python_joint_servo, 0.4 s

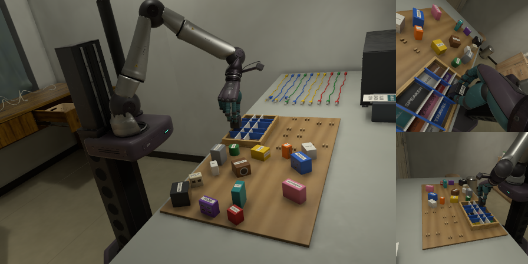R joints -58 32 -20 97 -20 77 134, 420 194 874, 0 -1 -100, 6 -100 1, 27, tips 15 26 125, 21 69 126, 3 68 126, -10 40 66, -21 39 60. Torso joints 577. Base. Camera 861 -785 1300, -49 77 -40, 87 47 -17
arm.servo_j([-1.007, 0.560, -0.357, 1.688, -0.347, 1.335, 2.330])
arm.gripper.move(0.027)
arm.move_thumb(0.015, 0.026, 0.125)
arm.move_index(0.021, 0.069, 0.126)
arm.move_middle(0.003, 0.068, 0.126)
arm.move_ring(-0.010, 0.040, 0.066)
arm.move_little(-0.021, 0.039, 0.060)
torso.move(0.577)
base.move(0.000, 0.000, 0.000)

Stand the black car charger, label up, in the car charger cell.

arm.servo_j([-1.004, 0.574, -0.357, 1.693, -0.340, 1.314, 2.343])
arm.gripper.move(0.012)
arm.move_thumb(0.015, 0.035, 0.124)
arm.move_index(0.021, 0.064, 0.126)
arm.move_middle(0.003, 0.062, 0.125)
